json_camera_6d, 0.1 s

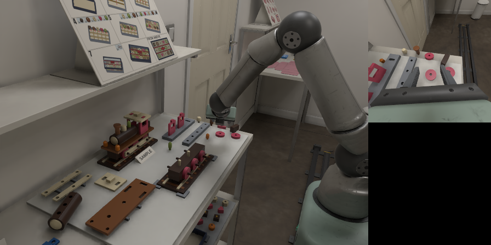R 155 -11 1216, 14 27 95, 98 13 -18, 54. Base. Camera 591, 4 -90 -43
{"arm": {"position": [0.155, -0.011, 1.216], "rotation": [0.167, -0.955, 0.244, 0.976, 0.126, -0.175], "gripper": 0.054}, "base": [0.000, 0.000, 0.000]}

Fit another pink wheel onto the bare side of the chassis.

{"arm": {"position": [0.155, -0.006, 1.219], "rotation": [0.165, -0.955, 0.245, 0.977, 0.124, -0.175], "gripper": 0.054}, "base": [0.000, 0.000, 0.000]}
